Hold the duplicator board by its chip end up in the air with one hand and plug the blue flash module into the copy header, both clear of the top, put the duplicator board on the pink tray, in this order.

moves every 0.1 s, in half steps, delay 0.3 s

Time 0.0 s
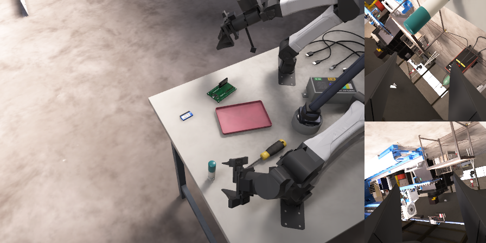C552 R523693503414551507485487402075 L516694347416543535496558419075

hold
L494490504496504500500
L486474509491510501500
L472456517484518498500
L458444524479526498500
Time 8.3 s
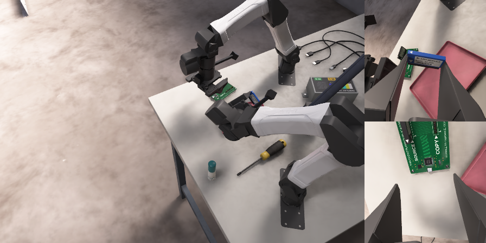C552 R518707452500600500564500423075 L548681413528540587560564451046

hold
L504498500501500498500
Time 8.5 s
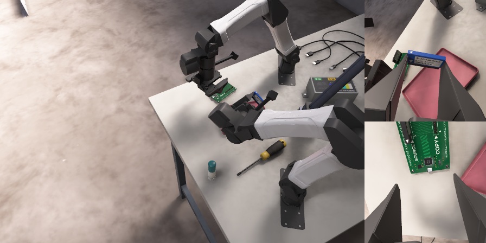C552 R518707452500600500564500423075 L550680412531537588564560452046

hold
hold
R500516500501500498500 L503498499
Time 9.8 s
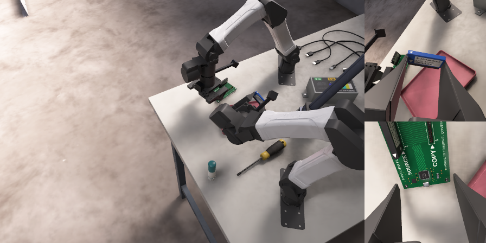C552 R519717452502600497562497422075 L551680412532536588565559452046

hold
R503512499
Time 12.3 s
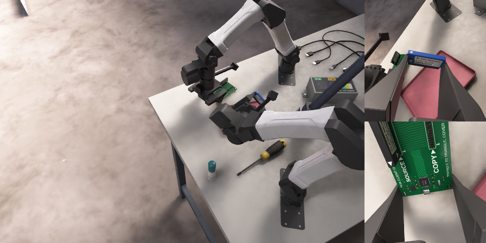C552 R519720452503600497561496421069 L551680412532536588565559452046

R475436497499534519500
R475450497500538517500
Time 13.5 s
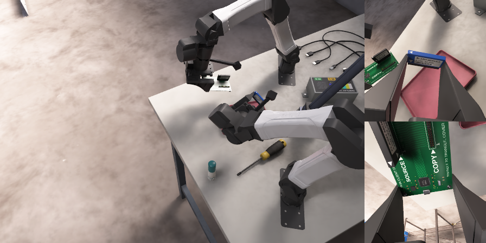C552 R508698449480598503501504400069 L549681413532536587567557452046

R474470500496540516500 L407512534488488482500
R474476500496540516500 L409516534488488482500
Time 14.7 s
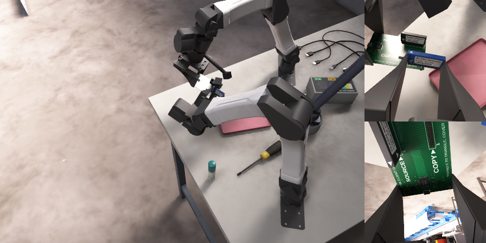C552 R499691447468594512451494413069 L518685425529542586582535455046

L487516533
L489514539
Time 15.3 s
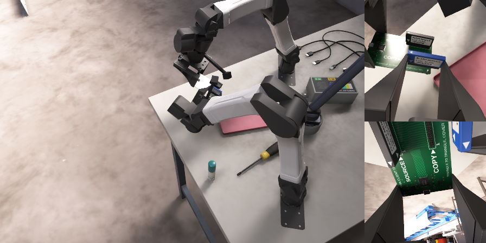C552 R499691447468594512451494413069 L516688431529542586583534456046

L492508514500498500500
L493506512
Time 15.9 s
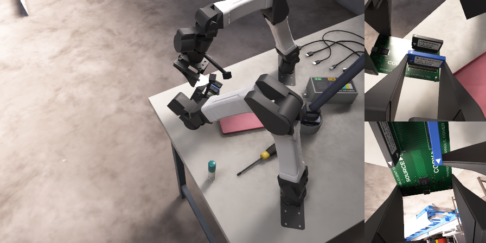C552 R499691447468594512451494413069 L515689435528541587583535457046

R499504497499502497500 L500508504496500499500
R500502496496500499500 L501508503495500496500
R500500496496500499500 L502508501
R500502496496500499500 L501506503497500497500
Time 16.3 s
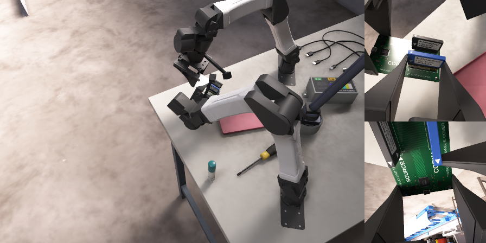C552 R500691447468594512451494413069 L515689435528541587583535457046

hold
hold
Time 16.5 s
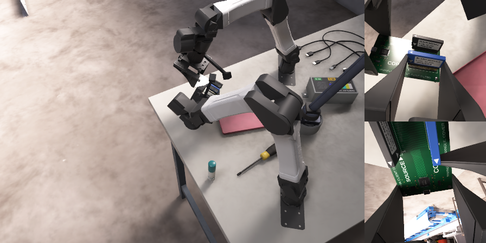C552 R500691447469594511451494413069 L515690435528541587584534457046

hold
R499494497497502501500
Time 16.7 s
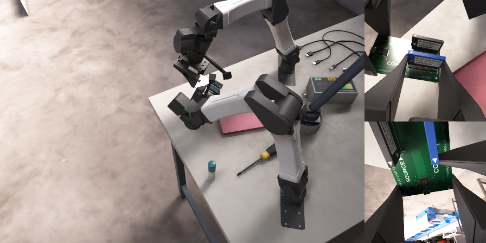C552 R500691447469594511451494413069 L515690435529541586584533457046

R497488497497502503500
R498482499
R498476499496500505500
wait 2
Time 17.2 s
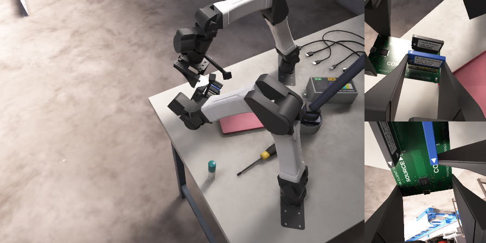C552 R500691446469594510450493413069 L515690435529541586584533457046

R500478494 L496518500494498498500
R504474489492498503500 L493530497490496498500
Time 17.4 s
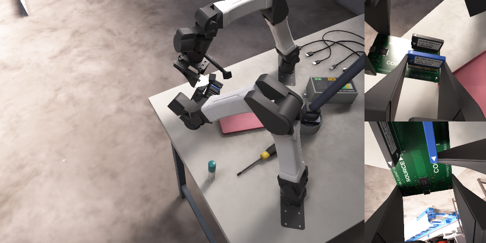C552 R500691447469595510450493413069 L515690435529541586584533456046

R506472490490498503500 L493540495486494499500
R510470485490496503500 L490548492482492497500
L490550492
R510470487 L492548493482492497500
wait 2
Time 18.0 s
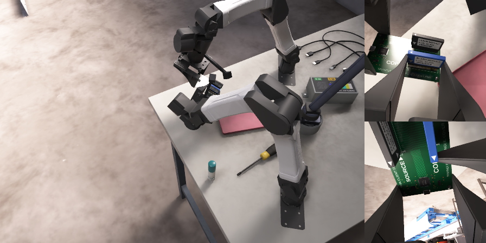C552 R500691446469595510451493413069 L515690434528542586584533457046

R512470486 L490550492
R513468484490496503500 L488552491480490496500
R514468482 L487554490
R516468483488496502500 L487556490479490498500
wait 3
R512474486491496501500 L490542492484492498500
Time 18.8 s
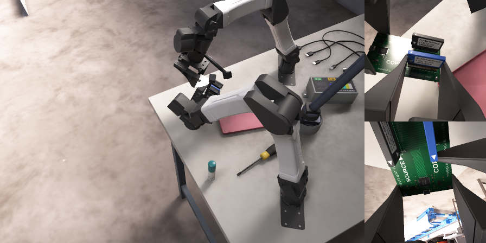C552 R501691446469595510451493413069 L514691434528542586584533457046

R508480490493498501500 L492530493490494498500
R505488493496498500500 L495520496494496500500
R504494495497500501500 L497512497496498500500
R504494495 L497510497496498500500
L497510497
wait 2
L496508499497498501521
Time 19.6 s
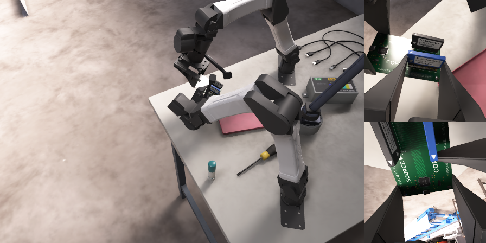C552 R500691446469595510450493413069 L515690434528542586584534456046

hold
hold
hold
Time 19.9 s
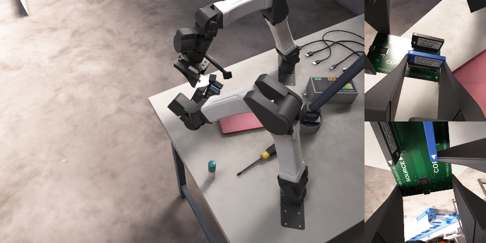C552 R500691446469595510450493413069 L515690434528542586584533456047

hold
hold
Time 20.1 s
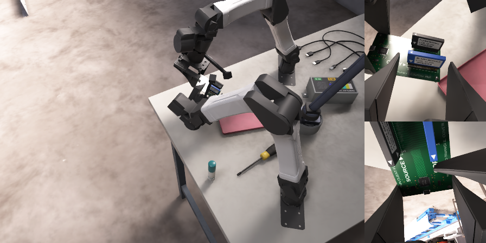C552 R500691446469595510450493413069 L515690434528542586584534457067

L495506496
R503492499 L495500491
R501492503497498501500 L493492486499498502500
R505490504 L489476478503498503500
R504488510499496504500 L493468475510500513500
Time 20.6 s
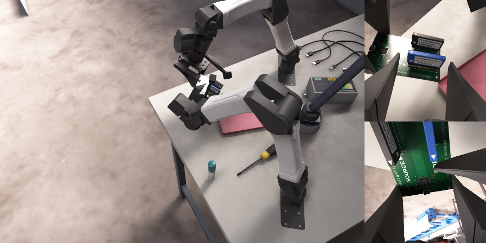C552 R500691446469595510450493413069 L515691434528542586584534457067

R506486517500494504500 L499470482516500524500
R505482519 L504482495520502532500
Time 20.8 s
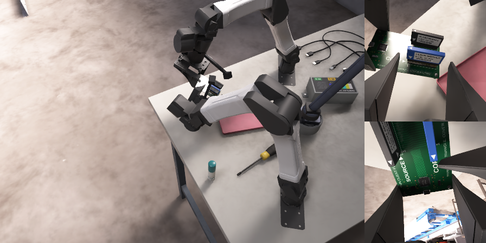C552 R500691447470595510451493413069 L514691433528543586584533457067

R506482517499494504500 L507492505521504534500
R505482515498494506500 L504496510520504536500
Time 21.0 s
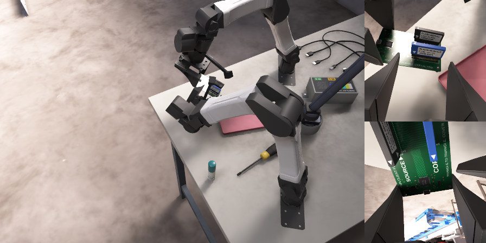C552 R501691448469595510452494412069 L513688431526541587583538458067

R505484515499494504500 L509500516522504537500
R504484517499494504500 L513502520521506539500
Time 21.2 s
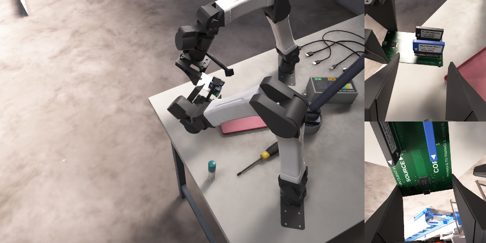C552 R502690449469595510453494412069 L514687431522538590578549460067

R504484517499494504500 L513504520520506540500
R506486517 L511508522519504540500
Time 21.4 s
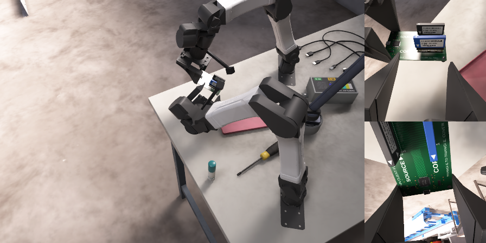C552 R502690451468594509455494411069 L513688432518534592571560463067

R505486515499496504500 L510512519517504537500
R505486515499494504500 L511514520516504535500
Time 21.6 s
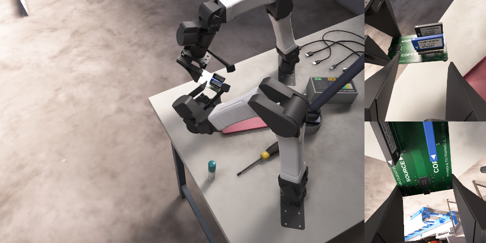C552 R502689452468594509457494410069 L515687434516529594562571467067

R505484515500494504500 L510512517516504536500
R505484515500494504500 L510510517516504536500
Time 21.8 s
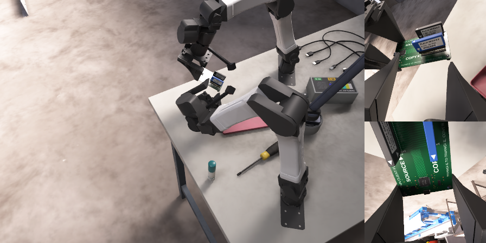C552 R503689454468594509458494409069 L515687436513525596551581472067

R505484515499494504500 L510506519517504537500
R505486515499494504500 L511506520517504537500
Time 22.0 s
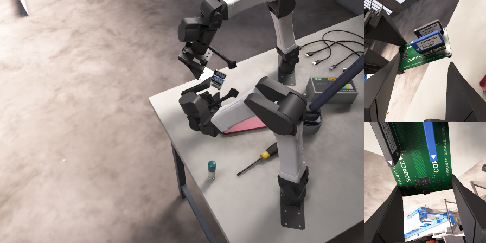C552 R503688455467594509460494409069 L516687437512520597540589476067

R507486516 L512508518516502536500
R507486516499494504500 L512508518516502536500
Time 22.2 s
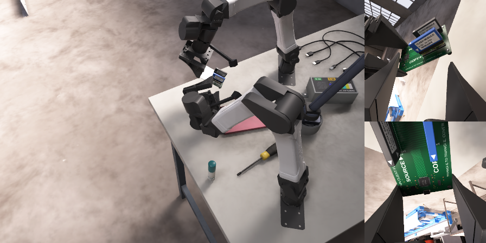C552 R504688456467594509462495408069 L517687439511516598528594481067

R505486515498494506500 L510508519515504538500
R503486514498494506500 L507506520515504538500
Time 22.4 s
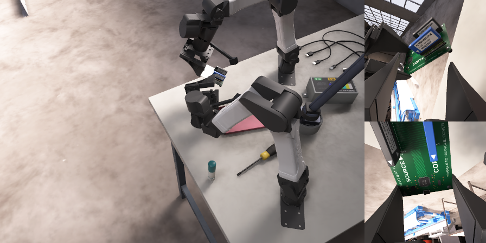C552 R505687458466594508463495407069 L517687441510511599515598487067

R503486514500496504500 L507502520515504538500
R505486515500496504500 L506496522517504539500
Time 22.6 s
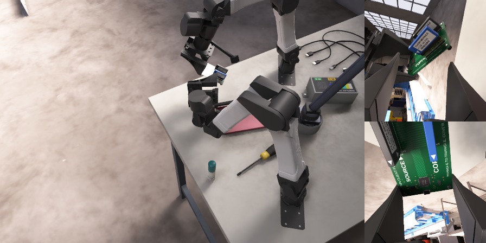C552 R505687459466594508465495407069 L518687443510507599503600493067

R505488515499494504500 L504494521517504539500
R506488513 L505498519514502534500
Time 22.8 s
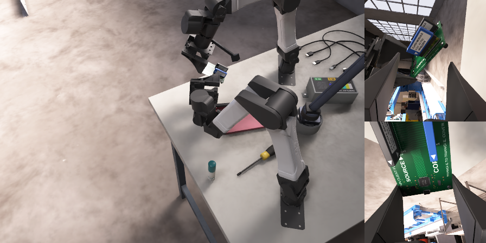C552 R506686461465593507466495406069 L519687444510504599491600497067

R504488512499496504500 L504500517512502529500
R503488508 L504500512509502521500
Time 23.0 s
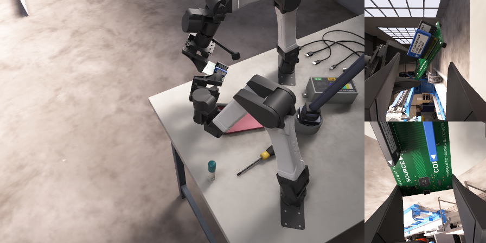C552 R506686462465593507468495406069 L520687446512500599478597503067

R502490505
L500502506502500505500
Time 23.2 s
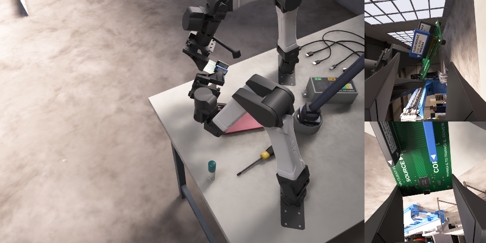C552 R506685463465593507469495405069 L520687447513496599468594507067

hold
hold
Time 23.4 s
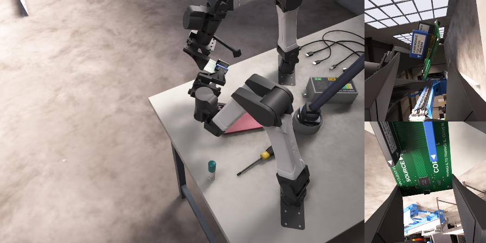C552 R507685464464593507470495405069 L521686448513495599462592510067

L504494512503500503487
L508490523503498503500
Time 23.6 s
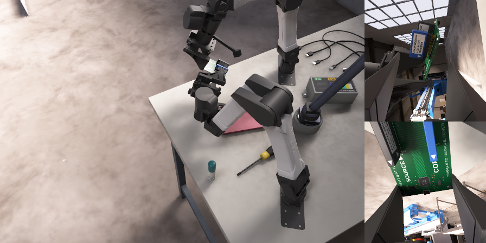C552 R507685464464593507470495405069 L521687448513495599462592510067

L510494534501498503500
L509500538499498502500
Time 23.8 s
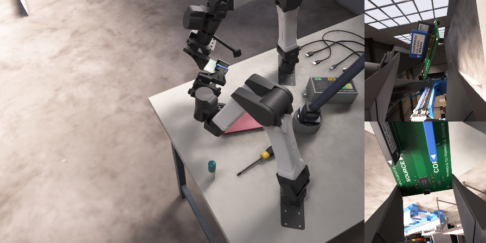C552 R507685464464593507470495405069 L521686448513495599462592510066

L507504537
L504508532498500499500
